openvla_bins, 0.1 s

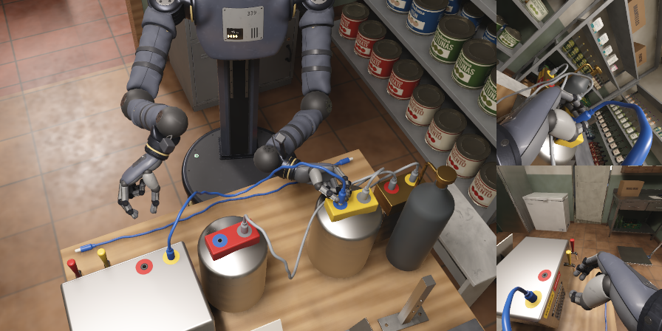R -249 106 1262, 14 94 32, -98 18 -12, 28, tips 15 25 124, 24 68 125, 6 68 125, -10 40 66, -21 39 59. L 229 76 1313, 43 70 -57, -90 33 -28, 12, tips 16 -33 124, 24 -60 125, 5 -59 125, -10 -43 56, -22 -42 51. Base. Camera 2165, 1 -60 -80

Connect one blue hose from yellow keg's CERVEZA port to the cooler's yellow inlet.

128 128 128 128 128 128 75 128 128 128 128 128 128 128 128 128 128 128 128 128 128 128 128 128 128 128 128 128 0 128 128 128 128 128 128 128 128 128 128 128 128 128 128 128 128 128 128
